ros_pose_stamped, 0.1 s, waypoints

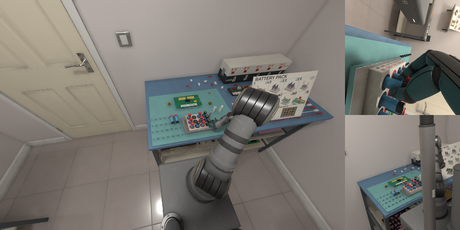R 352 -142 67, 65 37 -67, -50 87 0, 6, tips 13 25 105, 13 50 106, 6 37 53. Base. Camera 13 145 652, 60 -11 -80, -18 -98 0
pose: {position: {x: 0.3520, y: -0.1423, z: 0.0673}, orientation: {x: -0.237, y: 0.881, z: 0.106, w: 0.394}}
gripper: {position: 0.0063}
thumb: {thumb_x: 0.0128, thumb_y: 0.0247, thumb_z: 0.1047}
index: {index_x: 0.0133, index_y: 0.0500, index_z: 0.1055}
middle: {middle_x: 0.0055, middle_y: 0.0371, middle_z: 0.0532}
base: {forward: 0.0000, left: 0.0000, turn_left: 0.000}

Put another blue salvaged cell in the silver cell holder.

pose: {position: {x: 0.3524, y: -0.1426, z: 0.0669}, orientation: {x: -0.237, y: 0.882, z: 0.105, w: 0.394}}
gripper: {position: 0.0073}
thumb: {thumb_x: 0.0127, thumb_y: 0.0237, thumb_z: 0.1047}
index: {index_x: 0.0133, index_y: 0.0513, index_z: 0.1056}
middle: {middle_x: 0.0055, middle_y: 0.0371, middle_z: 0.0531}
base: {forward: -0.0001, left: 0.0001, turn_left: 0.000}
